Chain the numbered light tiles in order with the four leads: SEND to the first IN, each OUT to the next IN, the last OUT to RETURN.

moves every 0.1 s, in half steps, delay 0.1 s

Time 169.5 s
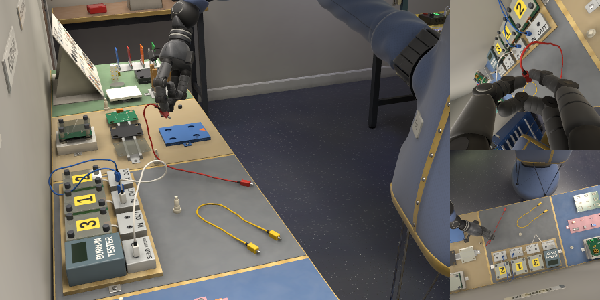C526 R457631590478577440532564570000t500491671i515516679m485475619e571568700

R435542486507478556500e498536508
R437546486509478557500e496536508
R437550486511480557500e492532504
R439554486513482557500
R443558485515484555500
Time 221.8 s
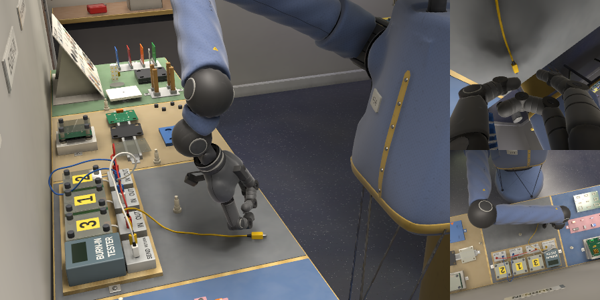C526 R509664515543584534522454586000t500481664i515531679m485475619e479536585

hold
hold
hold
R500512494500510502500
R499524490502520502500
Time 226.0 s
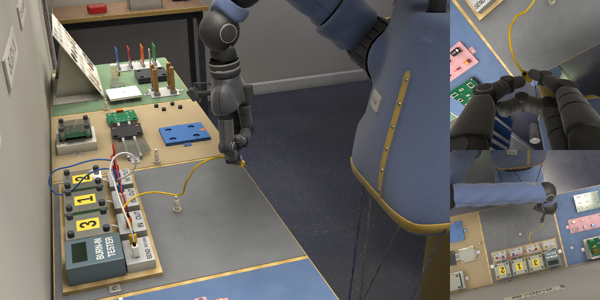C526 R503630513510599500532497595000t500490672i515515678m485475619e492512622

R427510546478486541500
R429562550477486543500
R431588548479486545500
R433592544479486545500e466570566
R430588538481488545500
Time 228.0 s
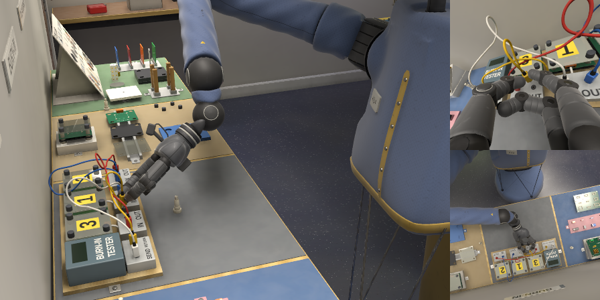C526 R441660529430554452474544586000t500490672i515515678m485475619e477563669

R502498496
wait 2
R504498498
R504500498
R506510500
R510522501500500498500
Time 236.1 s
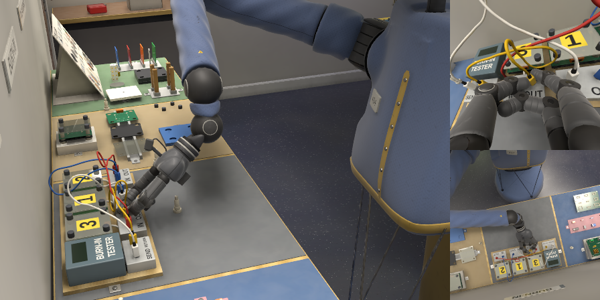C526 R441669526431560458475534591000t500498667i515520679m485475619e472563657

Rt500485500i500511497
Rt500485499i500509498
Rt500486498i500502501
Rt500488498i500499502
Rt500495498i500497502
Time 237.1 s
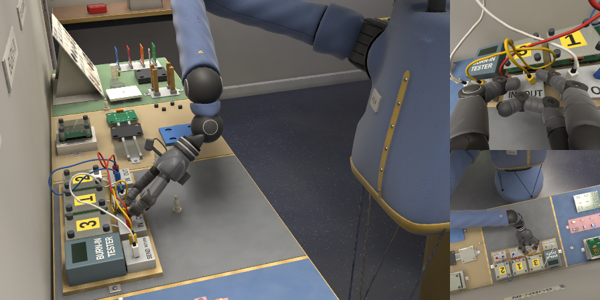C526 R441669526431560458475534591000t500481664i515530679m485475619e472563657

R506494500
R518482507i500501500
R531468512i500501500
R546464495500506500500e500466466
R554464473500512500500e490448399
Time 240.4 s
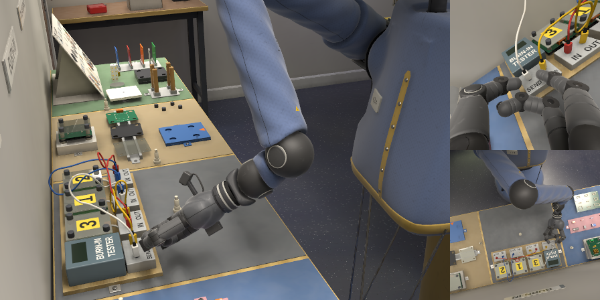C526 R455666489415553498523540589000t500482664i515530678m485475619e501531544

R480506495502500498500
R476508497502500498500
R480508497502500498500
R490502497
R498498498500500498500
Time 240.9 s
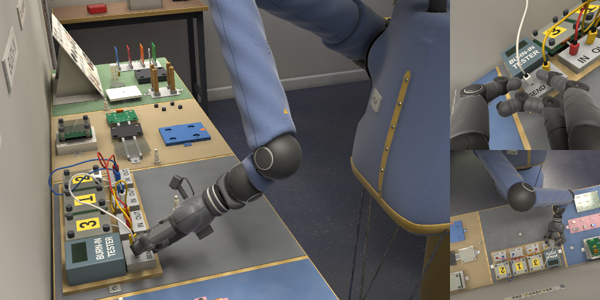C526 R450668488416554499524538589000t500482664i515530678m485475619e498534546

hold
hold
Rt500508501i500488500
Rt500513503i500482498
Rt500511503i500482497
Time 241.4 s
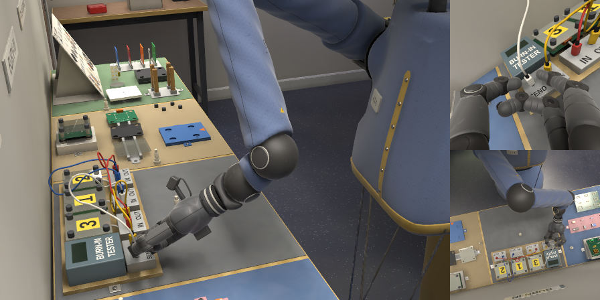C526 R450668488417555499524538589000t500482664i515530678m485475619e498534547

Rt500505503i500483496
Rt500505501i500480494
R502498500t500508498i500480493
Rt500512493
Rt500513492
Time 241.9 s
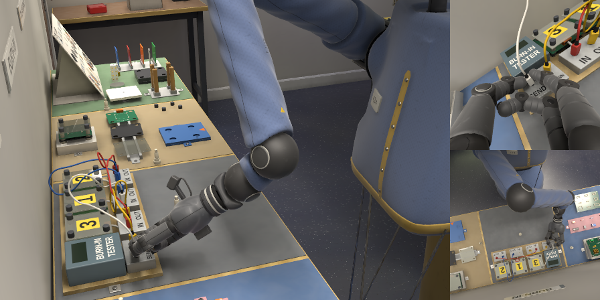C526 R450668488417555499524538589000t500492669i515517679m485475619e498533547

hold
Rt500512492
hold
hold
hold
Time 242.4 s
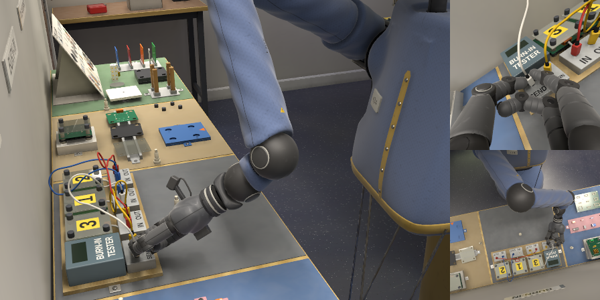C526 R450668488417555499524538589000t500494668i515517679m485475619e498534547

Rt500517492i500480491
Rt500518491i500479491
Rt500518490i500479490
Ri500477490
Rt500516490
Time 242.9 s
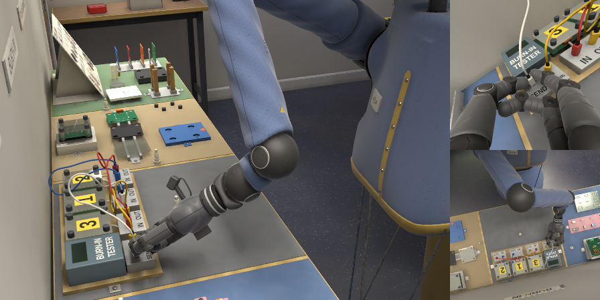C526 R450668488416555499524538589000t500496668i515519679m485475619e498533547

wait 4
R504504502500500504500
R506508500502500508500
R506510500
R504512500
hold
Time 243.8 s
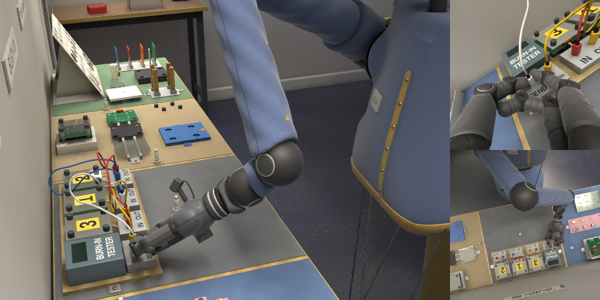C526 R450668488414552499522538590000t500496668i515519679m485475619e499535543

hold
R504502500
R504496500
hold
R504496502
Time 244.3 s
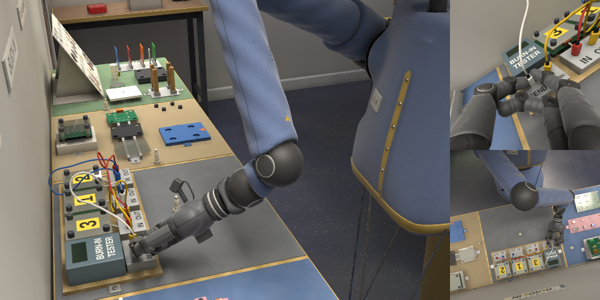C526 R450668488414552500522538590000t500496668i515519679m485475619e499535543

hold
hold
Rt500481504i500515500
Rt500485500i500511498
Rt500485500i500511497
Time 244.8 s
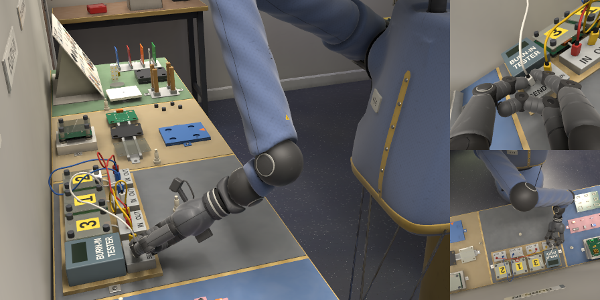C526 R450668488415552500523538590000t500490669i515522678m485475619e499535543

Rt500491499i500509499
Rt500499500i500504501
Rt500502501i500501502
Rt500504501i500498501
hold
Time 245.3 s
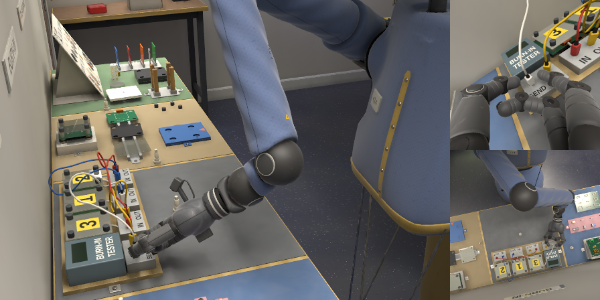C526 R450668488415552500523538590000t500481669i515532678m485475619e499535543

hold
R520484503
R538466508
R553446513500496500500
R559434519500492500500e527442526
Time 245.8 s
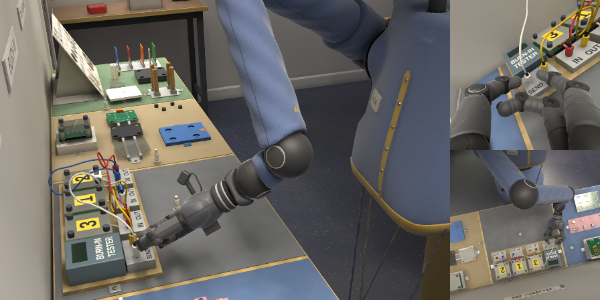C526 R454665489415552499522538590000t500482670i515531678m485475619e501531544

R559426519498488500500
R559424517498486498500
R555422519500484498500
R553422519500482500500e526432564
R549430515498484500500e555418551
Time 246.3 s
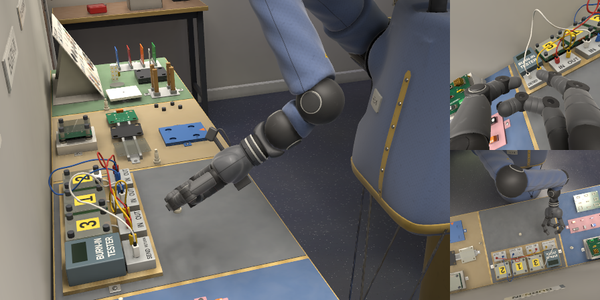C526 R472643494416553487510539592000t500482670i515531678m485475619e508513556

R545438511500486500500e580410537
R538450508500490498500e576424528
R526464506500494498500e544452529
R512482503
hold
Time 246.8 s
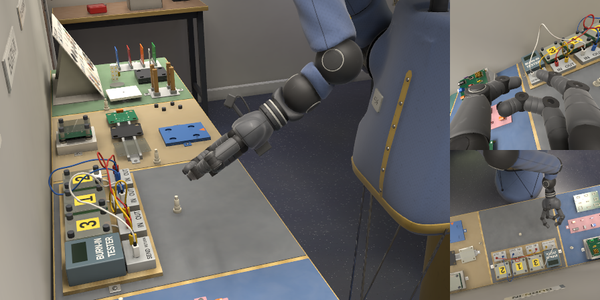C526 R481630497418553478501540592000t500482670i515531678m485475619e526493565

hold
hold
hold
hold
hold
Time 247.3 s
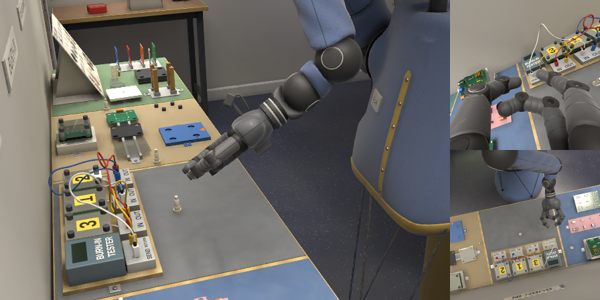C526 R481630497418553478501540592000t500482670i515531678m485475619e526493566

R504498498
hold
hold
hold
hold
hold
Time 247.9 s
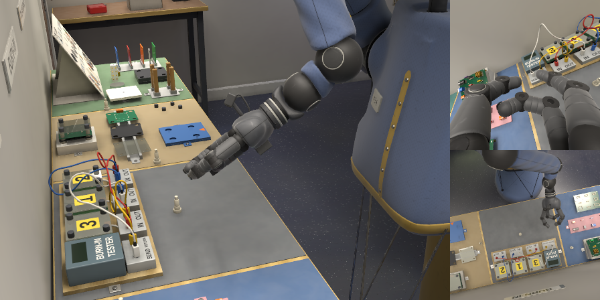C526 R481630497418553478502540592000t500482670i515531678m485475619e526492565

hold
hold
hold
hold
hold
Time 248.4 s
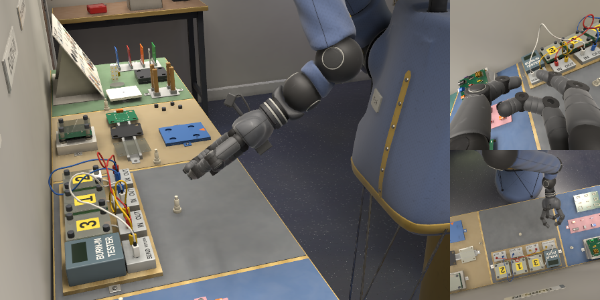C526 R481630497418553478502540592000t500482670i515531678m485475619e526492565

done
